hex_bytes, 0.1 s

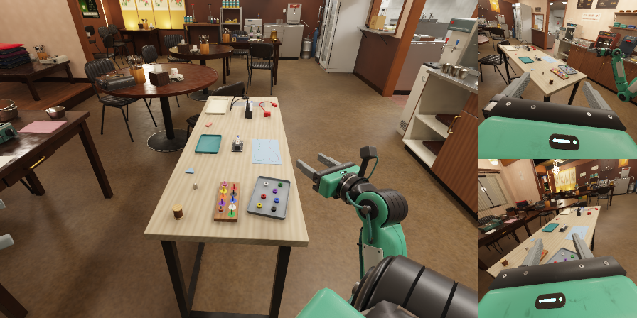R 194 362 536, -42 8 90, 91 0 42, 62. L -442 344 308, 72 7 69, 70 1 -72, 110. Camera 598, 0 55 83, 100 0 0

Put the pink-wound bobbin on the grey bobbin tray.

7DD7B38C08657957CBC20800800800800800800000
